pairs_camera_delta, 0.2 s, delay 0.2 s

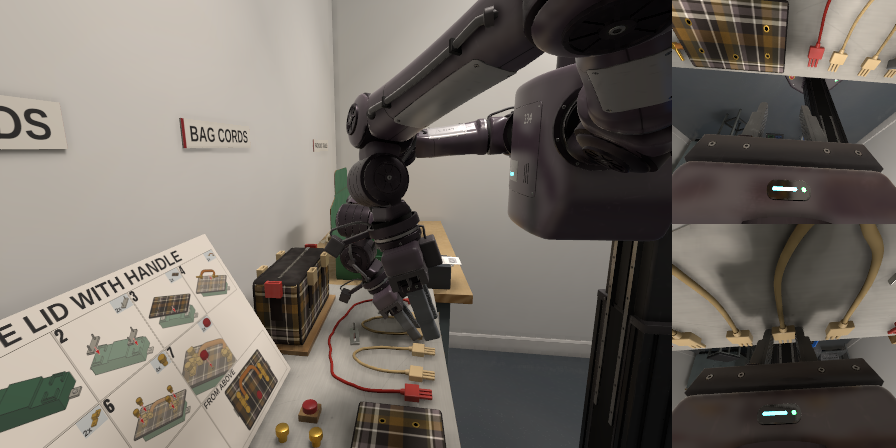R 172 232 787, 59 81 6, 18 -21 96, 31. L 130 135 499, 36 92 12, 21 -21 96, 46. Base. Camera 410, -3 -98 -21

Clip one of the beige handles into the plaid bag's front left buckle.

R: position x=+0 y=-6 z=-2 rotation rx=+0.4 ry=+0.1 rz=+2.0 grip=-10 | L: position x=+0 y=+0 z=+0 | base forward=+0 left=+0 turn_left=+0.0
